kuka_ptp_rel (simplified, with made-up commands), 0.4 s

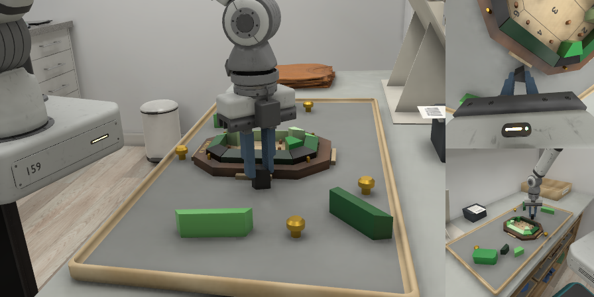R joints -13 33 116 0 31 -132, 521 105 50, 0 0 -100, 57 82 0, 21. Torso joints 505. Camera 832 -497 340, -50 79 -35, 86 51 -7

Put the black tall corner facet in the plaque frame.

PTP_REL {A1 -0.06, A2 -2.63, A3 -0.16, A4 -0.01, A5 2.81, A6 0.57}
GRIP(0.0)
